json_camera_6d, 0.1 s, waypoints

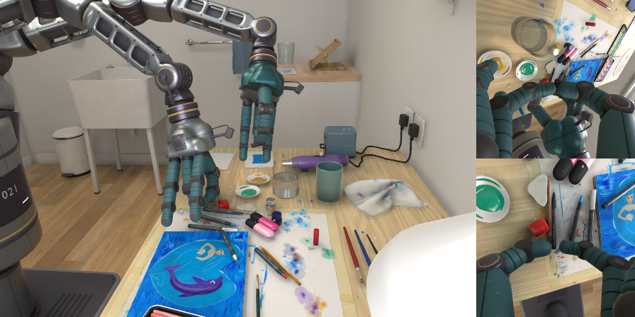R -81 123 993, 25 96 11, -28 18 -94, 13, tips 0 -22 207, 37 165 206, 0 19 210, -37 165 206. L 63 -44 1024, -4 96 -26, 9 -26 -96, 3, tips 0 20 209, 37 -124 232, 0 -12 210, -37 -124 232. Camera 514, -4 -92 -38
{"right": {"position": [-0.081, 0.123, 0.993], "rotation": [0.928, -0.204, -0.312, -0.278, 0.177, -0.944], "gripper": 0.013, "thumb": [0.000, -0.022, 0.207], "index": [0.037, 0.165, 0.206], "middle": [0.000, 0.019, 0.210], "ring": [-0.037, 0.165, 0.206]}, "left": {"position": [0.063, -0.044, 1.024], "rotation": [0.995, 0.063, 0.072, 0.086, -0.255, -0.963], "gripper": 0.003, "thumb": [0.000, 0.020, 0.209], "index": [0.037, -0.124, 0.232], "middle": [0.000, -0.012, 0.210], "ring": [-0.037, -0.124, 0.232]}}

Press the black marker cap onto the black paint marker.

{"right": {"position": [-0.081, 0.123, 0.993], "rotation": [0.932, -0.204, -0.299, -0.264, 0.179, -0.948], "gripper": 0.014, "thumb": [0.000, -0.023, 0.207], "index": [0.037, 0.164, 0.206], "middle": [0.000, 0.018, 0.210], "ring": [-0.037, 0.164, 0.206]}, "left": {"position": [0.063, -0.045, 1.025], "rotation": [0.995, 0.064, 0.071, 0.085, -0.255, -0.963], "gripper": 0.000, "thumb": [0.000, 0.011, 0.203], "index": [0.037, -0.124, 0.232], "middle": [0.000, 0.000, 0.204], "ring": [-0.037, -0.124, 0.232]}}
